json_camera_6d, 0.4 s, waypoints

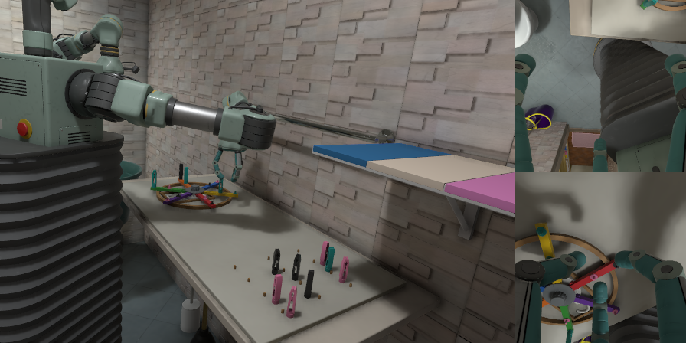R -92 16 1170, -10 98 18, -48 11 -87, 38, tips 0 -27 146, 23 13 147, -23 13 146. L -517 -247 1210, -10 96 25, 93 18 -33, 142, tips 0 82 147, 71 -41 147, -71 -41 147. Base. Camera 1279, 10 -96 -25
{"right": {"position": [-0.092, 0.016, 1.170], "rotation": [0.869, 0.179, -0.461, -0.484, 0.113, -0.868], "gripper": 0.038, "thumb": [0.000, -0.027, 0.146], "index": [0.023, 0.013, 0.147], "middle": [-0.023, 0.013, 0.146]}, "left": {"position": [-0.517, -0.247, 1.210], "rotation": [0.359, -0.194, 0.913, 0.928, 0.182, -0.326], "gripper": 0.142, "thumb": [0.000, 0.082, 0.147], "index": [0.071, -0.041, 0.147], "middle": [-0.071, -0.041, 0.147]}, "base": [0.000, 0.000, 0.000]}

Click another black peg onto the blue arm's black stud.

{"right": {"position": [-0.053, 0.049, 1.062], "rotation": [0.360, 0.196, -0.912, -0.928, -0.028, -0.372], "gripper": 0.037, "thumb": [0.000, -0.026, 0.147], "index": [0.023, 0.014, 0.147], "middle": [-0.024, 0.014, 0.147]}, "left": {"position": [-0.517, -0.247, 1.211], "rotation": [0.359, -0.195, 0.913, 0.928, 0.181, -0.326], "gripper": 0.142, "thumb": [0.000, 0.082, 0.147], "index": [0.071, -0.041, 0.147], "middle": [-0.071, -0.041, 0.147]}, "base": [0.000, 0.000, 0.000]}
